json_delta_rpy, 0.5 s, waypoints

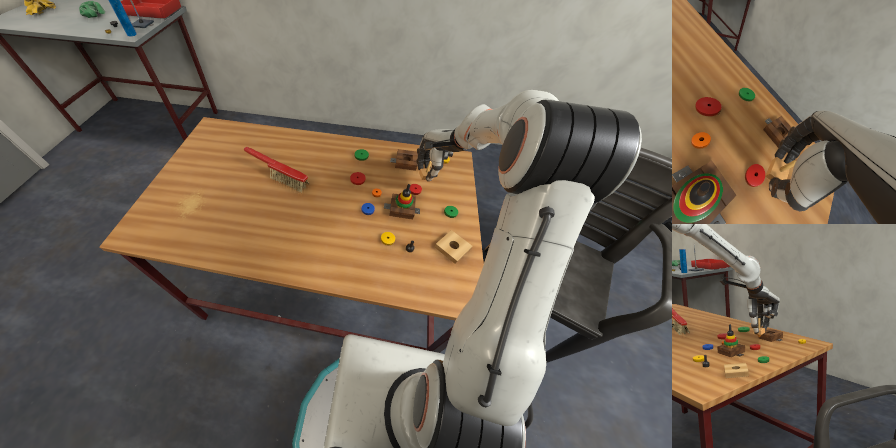R 770 10 94, -2 0 -100, 95 33 -2, 31, tips 22 39 176, 33 92 178, 9 91 178, -14 60 80, -31 59 72. Base. Head 12 54. Camera 14 171 772, 57 12 -81, 20 -98 0

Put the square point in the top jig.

{"arm": {"position": {"x": 110.1, "y": 50.2, "z": -0.7}, "rotation": {"roll": -0.1, "pitch": -1.5, "yaw": -15.3}, "grip": 0.12, "thumb": {"thumb_x": 1.0, "thumb_y": 14.6, "thumb_z": -3.6}, "index": {"index_x": -0.9, "index_y": -6.7, "index_z": -1.7}, "middle": {"middle_x": -0.1, "middle_y": -7.7, "middle_z": -3.0}, "ring": {"ring_x": -0.2, "ring_y": 0.4, "ring_z": -0.3}, "little": {"little_x": 0.6, "little_y": 0.0, "little_z": -0.1}}, "base": {"forward": 0.0, "left": -0.1, "turn_left": 0.0}}
